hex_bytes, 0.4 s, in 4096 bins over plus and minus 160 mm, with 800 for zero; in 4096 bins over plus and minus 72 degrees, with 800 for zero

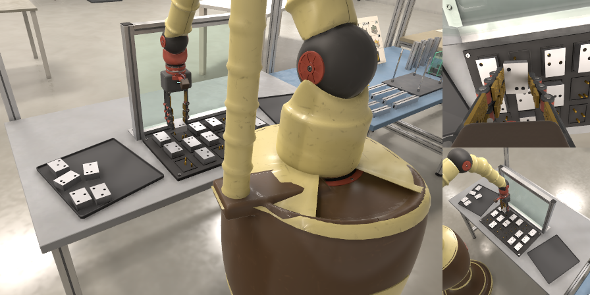R -132 564 1057, 0 100 0, 88 0 48, 41. Base. Camera 648, 2 54 84, 100 -4 0

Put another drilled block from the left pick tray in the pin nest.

85E87185280580C7BEC32800800800
